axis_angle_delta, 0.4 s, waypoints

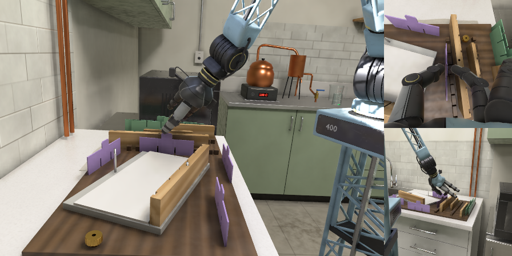R 565 -318 109, 47 -36 -81, -52 -85 8, 13, tips 0 -19 176, 30 122 159, 0 17 178, -30 124 157. Camera 865 461 331, -42 -87 -26, -90 42 6

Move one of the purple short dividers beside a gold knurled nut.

position: 0.1 0.0 -2.4; gripper: 1.4; thumb: 0.0 0.0 0.0; index: 0.0 0.3 -0.3; middle: 0.0 0.0 0.0; ring: 0.0 0.0 0.0
